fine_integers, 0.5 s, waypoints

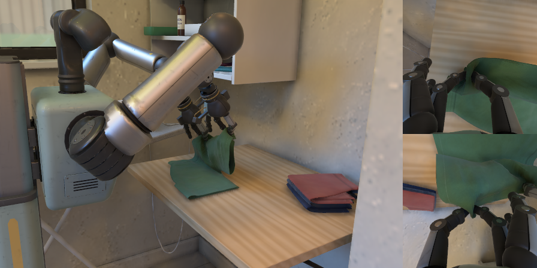R 556 48 185, 54 15 -83, -19 98 5, 0, tips 0 -9 145, 23 78 145, 0 9 147, -23 78 145. L 558 232 116, 53 4 -85, 6 -100 0, 1, tips 0 9 145, 23 -78 145, 0 -10 147, -23 -78 145. Camera -87 -996 499, 44 86 -26, 89 -46 1
55605,4783,18525,-2290,25456,1450,22,0,-863,14468,2303,7778,14535,0,929,14723,-2303,7761,14478,55804,23245,11551,-29977,-953,-8593,123,0,860,14540,2303,-7754,14507,0,-1033,14727,-2303,-7755,14506

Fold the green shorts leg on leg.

51486,4369,17147,-1920,25424,1272,0,0,2048,12547,2303,7768,14542,0,-3675,11214,-2303,7815,14487,53521,22966,11456,-29972,-951,-8645,0,0,-774,13782,2303,-7803,14502,0,1498,13472,-2303,-7804,14502
